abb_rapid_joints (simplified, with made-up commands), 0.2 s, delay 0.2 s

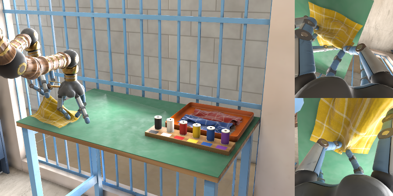R joints -36 40 32 49 -18 -87 32, 740 35 -1, -4 3 -100, 94 -35 -5, 24, tips 0 -22 178, 141 0 162, 0 22 178, -146 0 157. L joints -29 36 50 78 -15 -104 -53, 744 209 93, 2 -20 -98, -82 56 -13, 0, tips 0 11 176, 114 6 177, 0 -8 175, -115 0 177. Torso joints 517. Base. Camera -390 -1065 618, 81 48 -33, 51 -86 -2
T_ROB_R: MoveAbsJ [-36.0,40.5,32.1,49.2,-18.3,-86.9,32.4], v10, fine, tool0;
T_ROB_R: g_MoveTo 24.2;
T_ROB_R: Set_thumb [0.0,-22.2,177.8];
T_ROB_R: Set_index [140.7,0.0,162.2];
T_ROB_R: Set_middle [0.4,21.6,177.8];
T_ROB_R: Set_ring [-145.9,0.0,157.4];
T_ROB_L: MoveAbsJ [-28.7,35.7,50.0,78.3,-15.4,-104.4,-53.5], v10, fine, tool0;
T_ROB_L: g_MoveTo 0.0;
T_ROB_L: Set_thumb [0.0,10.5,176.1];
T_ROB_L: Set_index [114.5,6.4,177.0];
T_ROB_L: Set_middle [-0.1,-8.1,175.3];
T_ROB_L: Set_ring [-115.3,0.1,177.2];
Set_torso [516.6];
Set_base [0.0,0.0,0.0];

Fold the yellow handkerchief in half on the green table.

T_ROB_R: MoveAbsJ [-37.3,38.9,31.2,51.4,-19.3,-85.9,32.6], v50, fine, tool0;
T_ROB_R: g_MoveTo 20.2;
T_ROB_R: Set_thumb [0.0,-21.3,177.6];
T_ROB_R: Set_index [145.9,0.0,157.7];
T_ROB_R: Set_middle [0.3,18.7,177.7];
T_ROB_R: Set_ring [-145.5,0.0,157.9];
T_ROB_L: MoveAbsJ [-28.4,36.4,50.0,77.3,-16.2,-104.7,-52.0], v20, fine, tool0;
T_ROB_L: Set_thumb [0.0,-8.2,163.2];
T_ROB_L: Set_index [115.5,0.3,176.7];
T_ROB_L: Set_middle [0.0,18.9,154.2];
T_ROB_L: Set_ring [-114.8,0.1,176.7];
